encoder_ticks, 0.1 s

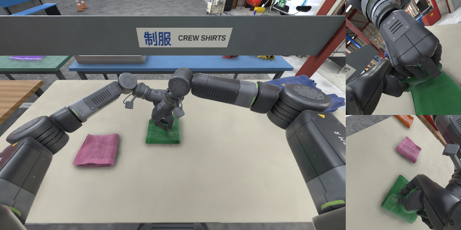R joints 87 19 -87 92 91 -70 -19, 438 24 898, 0 -26 -97, 0 97 -26, 2, tips 14 36 125, 21 51 126, 7 53 125, -12 47 121, -28 49 109. L joints 70 29 -69 74 115 -59 -62, 531 18 891, 0 -33 -94, 0 94 -33, 3, tips 15 -35 124, 22 -53 126, 3 -52 127, -13 -47 122, -28 -49 109. Torso joints 268. Base. Head 0 45. Camera 104 0 1356, 66 0 -75, 0 -100 0
3040,2262,1054,3093,3081,1254,1837,2,14,36,125,21,51,126,7,53,125,-12,47,121,-28,49,109,2843,2376,1265,2889,3358,1381,1341,3,15,-35,124,22,-53,126,3,-52,127,-13,-47,122,-28,-49,109,268,0,0,2048,2048,2561

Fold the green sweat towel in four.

3040,2198,1036,3042,3064,1239,1855,0,21,82,97,18,24,112,5,41,119,-12,47,121,-28,50,109,2802,2399,1299,2877,3391,1369,1279,0,22,-79,99,18,-23,111,5,-36,118,-13,-47,122,-28,-48,109,268,0,0,2048,2048,2560
